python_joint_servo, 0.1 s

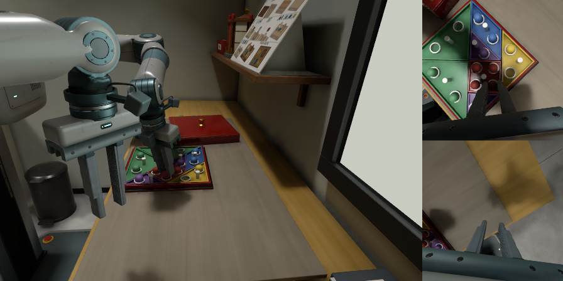R joints 100 76 -95 120 -86 93 -96, 470 -441 969, 0 0 -100, -64 -76 0, 31. L joints 91 -10 -104 82 -95 88 -32, 549 -147 861, 14 20 -97, 82 -58 0, 24. Torso joints 679. Base. Camera 598 -800 1247, 12 91 -40, 99 -12 4
right.servo_j([1.744, 1.330, -1.665, 2.100, -1.500, 1.616, -1.672])
right.gripper.move(0.031)
left.servo_j([1.587, -0.181, -1.816, 1.430, -1.661, 1.539, -0.563])
left.gripper.move(0.024)
torso.move(0.679)
base.move(0.000, 0.000, 0.000)

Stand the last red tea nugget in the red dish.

left.servo_j([1.582, -0.177, -1.816, 1.428, -1.658, 1.537, -0.569])
left.gripper.move(0.022)
